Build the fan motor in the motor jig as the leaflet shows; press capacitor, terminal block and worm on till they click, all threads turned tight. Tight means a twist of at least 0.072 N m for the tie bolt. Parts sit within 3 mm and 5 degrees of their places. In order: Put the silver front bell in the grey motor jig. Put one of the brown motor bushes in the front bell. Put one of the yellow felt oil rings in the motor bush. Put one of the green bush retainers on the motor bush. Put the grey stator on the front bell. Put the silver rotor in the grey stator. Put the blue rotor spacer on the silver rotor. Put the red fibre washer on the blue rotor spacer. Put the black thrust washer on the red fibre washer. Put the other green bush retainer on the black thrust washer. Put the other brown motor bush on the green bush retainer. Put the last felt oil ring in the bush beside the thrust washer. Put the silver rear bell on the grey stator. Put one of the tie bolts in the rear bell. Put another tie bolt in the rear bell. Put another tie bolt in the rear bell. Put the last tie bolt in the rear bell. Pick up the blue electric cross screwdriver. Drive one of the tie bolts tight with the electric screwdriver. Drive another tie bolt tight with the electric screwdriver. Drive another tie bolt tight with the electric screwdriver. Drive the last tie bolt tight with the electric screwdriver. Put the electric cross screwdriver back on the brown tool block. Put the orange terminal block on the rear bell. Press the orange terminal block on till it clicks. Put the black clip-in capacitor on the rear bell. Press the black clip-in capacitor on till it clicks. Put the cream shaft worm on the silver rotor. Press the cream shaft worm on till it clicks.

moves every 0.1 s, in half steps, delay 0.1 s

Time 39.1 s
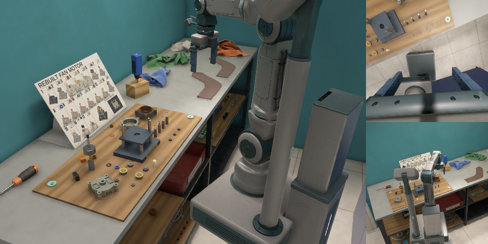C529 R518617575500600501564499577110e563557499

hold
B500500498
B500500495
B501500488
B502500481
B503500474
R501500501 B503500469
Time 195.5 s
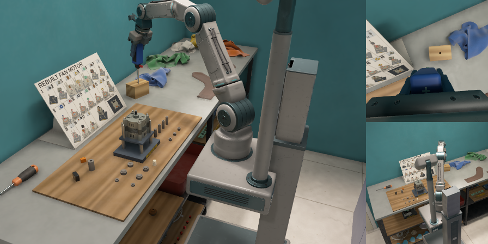C529 R441638667473594522563500577042e513575591

R523476386
R523474386
R522474386
R522474386
R521476385
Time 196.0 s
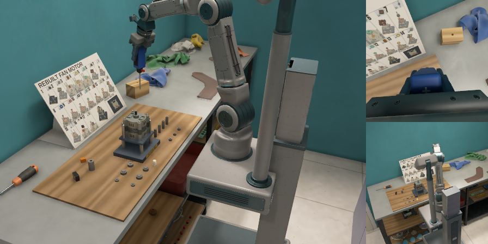C529 R447633639473594522563500577042e525562570

R521476385
R521474385
R521474386
R522474386
R523476386
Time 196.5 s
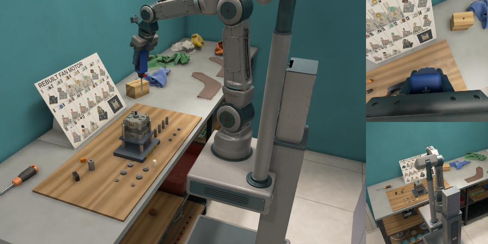C529 R452627610473594522563500577042e540557553

R521476386
R522476386
R521474385499500498500
R521474385
R521476389
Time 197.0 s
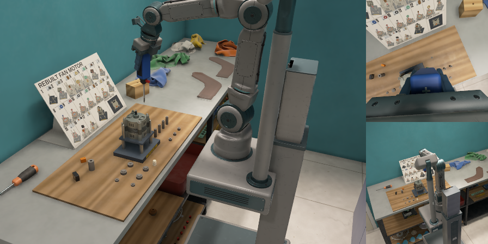C529 R458622581474594522563500577042e555557541

R518480406
R513484428
R506490459
R501494484
hold
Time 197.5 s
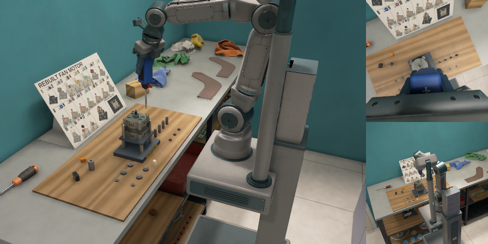C529 R461618563474594522563500577042e563559536

hold
hold
R504514500
R506528499
R505532497
R504526498
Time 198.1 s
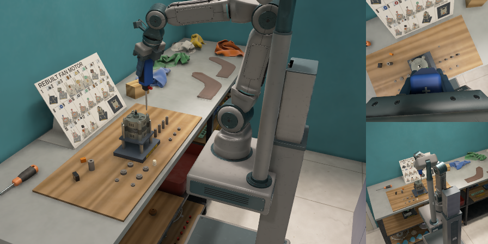C529 R462622563474594522563500577042e564559535

R502522499
R500520500
R500520500
hold
hold
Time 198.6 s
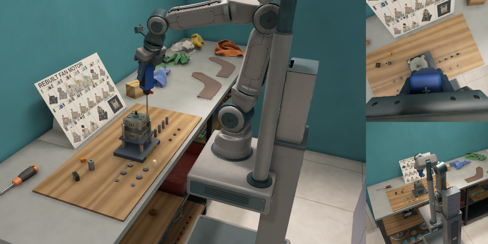C529 R463624563473594522563500577042e564559535

hold
hold
R498520501
hold
hold
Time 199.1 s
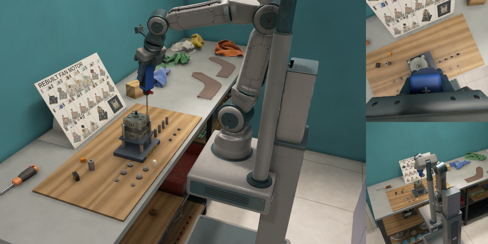C529 R463624563473594522563500577042e564559535

hold
hold
R498520501
hold
hold
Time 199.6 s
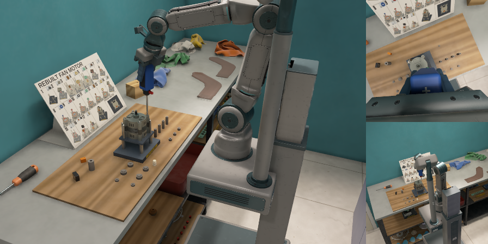C529 R462625563473594522563500577042e564559535

hold
hold
hold
hold
hold
